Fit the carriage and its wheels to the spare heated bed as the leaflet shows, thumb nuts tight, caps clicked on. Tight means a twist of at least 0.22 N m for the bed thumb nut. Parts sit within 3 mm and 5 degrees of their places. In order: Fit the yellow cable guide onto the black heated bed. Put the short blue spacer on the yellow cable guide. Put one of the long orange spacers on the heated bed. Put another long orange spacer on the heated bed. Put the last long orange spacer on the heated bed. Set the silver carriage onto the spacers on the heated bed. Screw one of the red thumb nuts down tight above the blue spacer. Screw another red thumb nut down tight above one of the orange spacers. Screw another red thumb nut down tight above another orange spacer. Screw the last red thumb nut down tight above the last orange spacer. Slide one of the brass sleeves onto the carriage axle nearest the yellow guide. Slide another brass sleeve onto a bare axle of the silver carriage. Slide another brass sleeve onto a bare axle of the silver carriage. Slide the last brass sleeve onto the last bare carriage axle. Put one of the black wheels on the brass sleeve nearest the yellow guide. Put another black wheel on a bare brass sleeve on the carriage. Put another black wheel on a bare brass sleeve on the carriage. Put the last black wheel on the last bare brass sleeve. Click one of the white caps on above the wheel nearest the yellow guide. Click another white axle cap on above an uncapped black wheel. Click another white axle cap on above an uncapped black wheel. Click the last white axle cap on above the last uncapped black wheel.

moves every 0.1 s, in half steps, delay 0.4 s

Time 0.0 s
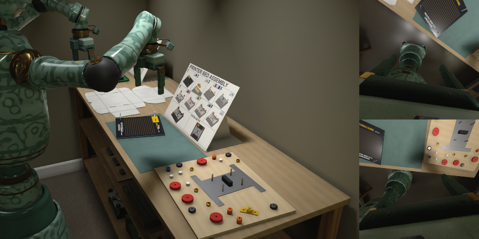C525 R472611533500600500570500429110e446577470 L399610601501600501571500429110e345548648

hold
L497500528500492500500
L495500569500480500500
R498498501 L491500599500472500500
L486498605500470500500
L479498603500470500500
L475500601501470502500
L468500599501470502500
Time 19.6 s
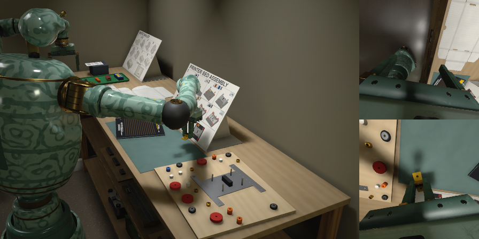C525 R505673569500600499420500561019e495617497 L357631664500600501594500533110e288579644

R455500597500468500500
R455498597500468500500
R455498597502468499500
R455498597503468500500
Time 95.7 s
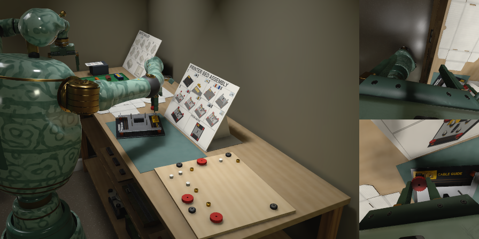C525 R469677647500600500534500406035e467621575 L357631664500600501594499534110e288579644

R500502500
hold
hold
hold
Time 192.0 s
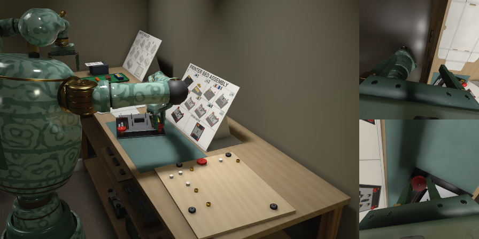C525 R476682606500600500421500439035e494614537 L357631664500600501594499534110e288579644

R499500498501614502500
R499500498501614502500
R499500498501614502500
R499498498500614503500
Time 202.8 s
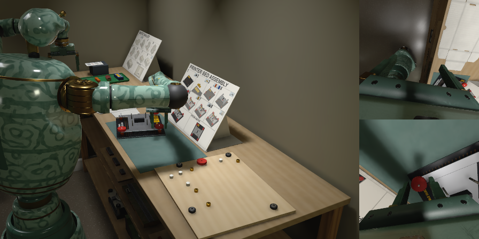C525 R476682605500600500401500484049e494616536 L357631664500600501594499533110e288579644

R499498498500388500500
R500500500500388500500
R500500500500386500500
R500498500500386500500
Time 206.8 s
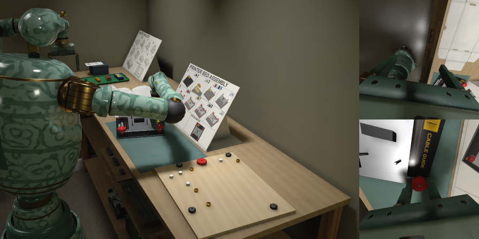C525 R476682605500600500583500556036e492631535 L357631664500600501594499534110e288579644

hold
hold
hold
R500474497500496500500
R504452492500488500510
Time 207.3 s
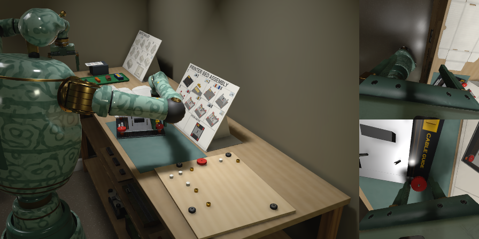C525 R476682605500600500583500556049e492631535 L357631664500600501594499533110e288579644

R517450470502466499500
R532462448500444500500
R542478432500434500500
R545492426500434500500
R544498425500434500500
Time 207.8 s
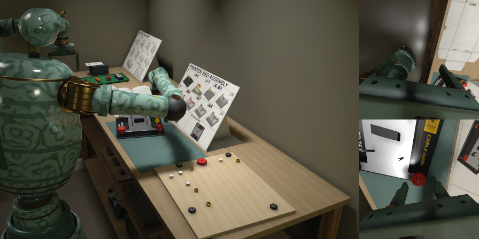C525 R478675603500600500576500566059e494626532 L357631664500600501594499533110e288579644

R545500426499432498500
R547500425499432498500
R547500425500434500500
R547498425500434500500
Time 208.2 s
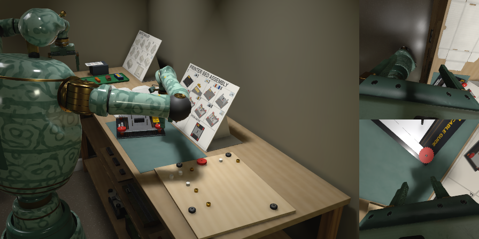C525 R487672588500600501535499594059e497620516 L357631664500600501594499533110e288579644

R545498426499432498500
R545500426499432498500
R545500426500434500500
R547500425500434500500
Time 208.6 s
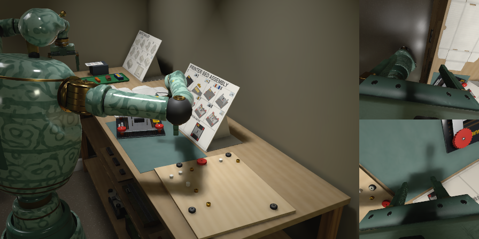C525 R498672572500600501486499599059e496616499 L357631664500600501594499533110e288579644

R546500423499432498500
R547500425499432498500
R545502426500432500500
R544512430500434500500
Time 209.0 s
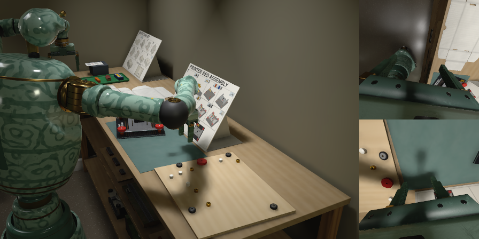C525 R508672556500600501439499580059e492612485 L357631664500600501594499533110e288579644

R538526440500438500500
R523536462499452498500
R510538481499468498500
R503524495500484500500
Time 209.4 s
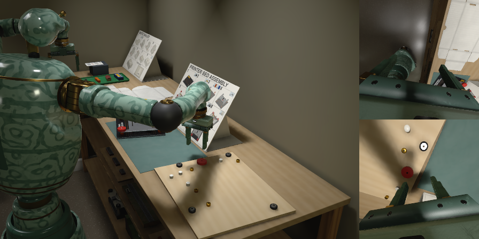C525 R518673540500600500408500540059e487610474 L357631664500600501594499533110e288579644

hold
hold
hold
hold
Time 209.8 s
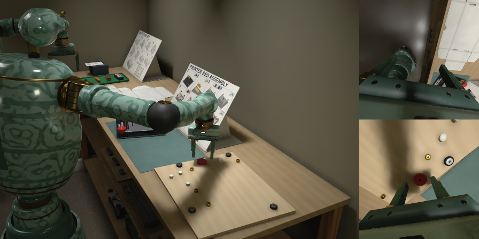C525 R521680534500600500401500515059e486610473 L357631664500600501594499534110e288579644

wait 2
R497508503500500500490
R494518505
R495522504
R498520501
R500516500
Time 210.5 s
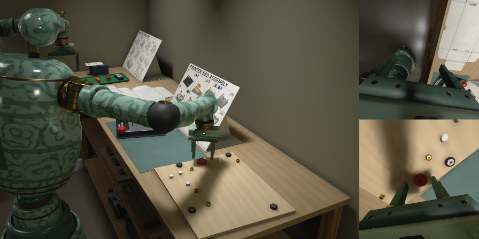C525 R521681534500600500401500515056e486610473 L357631664500600501594499533110e288579644

R499512498
hold
hold
hold
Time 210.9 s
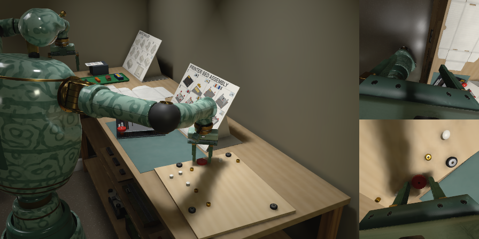C525 R520685535499600500401499515049e487610474 L357631664500600501594499533110e288579644

R498498501502500499460
R500500500502500499460
R500500500500500500460
hold
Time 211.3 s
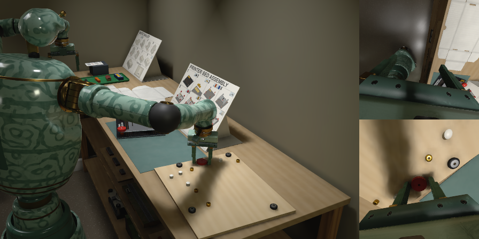C525 R520686535500600500401500515049e487610474 L357631664500600501594499533110e288579644

hold
hold
R500474500500496500500
R497448503500492500500
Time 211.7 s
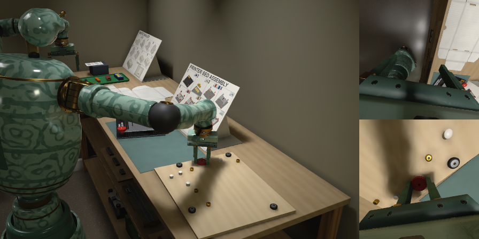C525 R520686535500600500401500515035e487610474 L357631664500600501594499533110e288579644

R488430510500480500500
R475428523500468500500
R459452544500462500500
R443480563498460501500
R438496569498460501500
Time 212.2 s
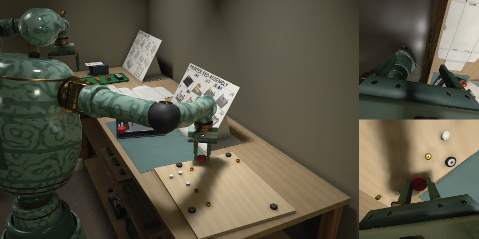C525 R520679536500600500401500510035e486609473 L357631664500600501594499533110e288579644

R436498571500460500500
R435500569500462500500
R437500568500462500500e523512556
R438500569500460500500e522508565
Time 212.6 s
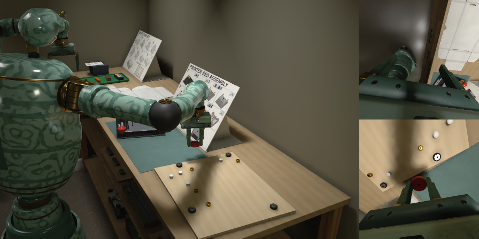C525 R510670547500600500402500482035e489611479 L357631664500600501594500534110e288579644

R438496569501460502500
R436498571501460502500
R438500569500462500500
R438500569502462499500
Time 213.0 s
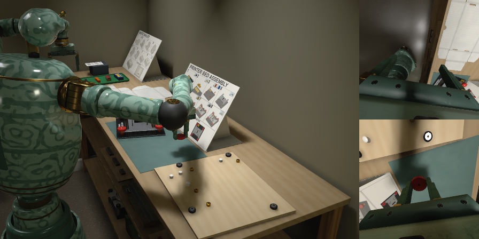C525 R497671562500600500411500454035e494614492 L357631664500600501594499533110e288579644

R438498569503460500500
R437498568501460502500
R437498568500460500500
R436498571500460500500
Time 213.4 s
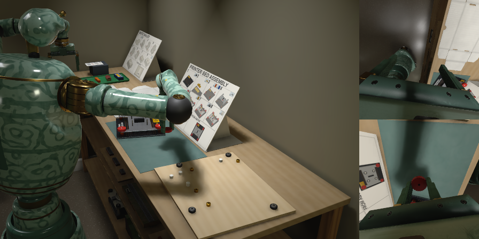C525 R483671577500600499429500430035e497616509 L357631664500600501594500533110e288579644

R436498571501462502500
R438500569501462502500
R438498569502460499500
R437498568502460499500
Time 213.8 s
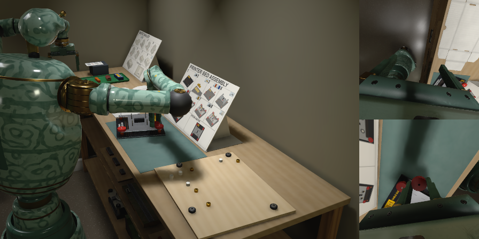C525 R469671592500600500453500412035e496617528 L357631664500600501594500533110e288579644

R437498568503462500500
R438498569501462502500
R438498569500460500500
R438498569503460500500
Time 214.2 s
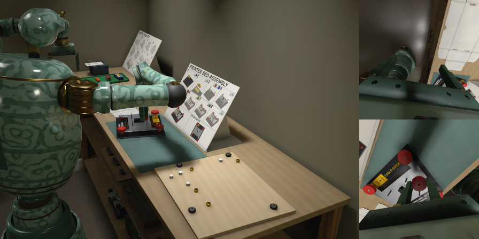C525 R456671608500600499481499402035e490616547 L357631664500600501594500533110e288579644

R438500569503462500500
R439500568501462502500
R443502566503464500500e436500561
R457510548503474500500e449510542
